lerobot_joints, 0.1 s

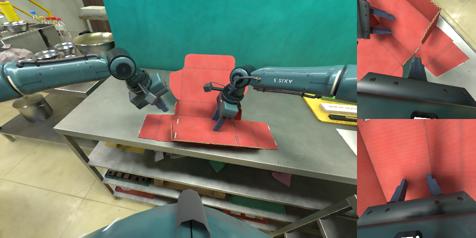R joints 97 29 -112 80 -71 63 -44, 536 -115 17, 1 23 -97, 100 -3 1, 49. L joints 93 42 -93 102 90 -58 80, 514 80 101, 27 -43 -86, -26 83 -49, 0. Torso joints 323. Base. Head 4 44. Camera 110 5 435, 72 5 -69, 6 -100 0
{"right_j1.pos": 96.9, "right_j2.pos": 29.2, "right_j3.pos": -112.1, "right_j4.pos": 80.1, "right_j5.pos": -71.3, "right_j6.pos": 62.8, "right_j7.pos": -43.6, "right_grip.pos": 45, "left_j1.pos": 92.6, "left_j2.pos": 41.5, "left_j3.pos": -93.0, "left_j4.pos": 102.3, "left_j5.pos": 89.9, "left_j6.pos": -58.2, "left_j7.pos": 80.5, "left_grip.pos": 0, "t1.pos": 322.9, "forward.pos": 0.0, "left.pos": 0.0, "turn_left.pos": 0.0, "pan.pos": 3.6, "tilt.pos": 43.7}

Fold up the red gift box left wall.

{"right_j1.pos": 96.2, "right_j2.pos": 29.3, "right_j3.pos": -112.6, "right_j4.pos": 80.4, "right_j5.pos": -71.9, "right_j6.pos": 61.8, "right_j7.pos": -43.2, "right_grip.pos": 46, "left_j1.pos": 94.2, "left_j2.pos": 41.6, "left_j3.pos": -94.3, "left_j4.pos": 101.7, "left_j5.pos": 89.6, "left_j6.pos": -61.6, "left_j7.pos": 89.1, "left_grip.pos": 0, "t1.pos": 321.1, "forward.pos": 0.0, "left.pos": 0.0, "turn_left.pos": 0.0, "pan.pos": 3.6, "tilt.pos": 43.7}
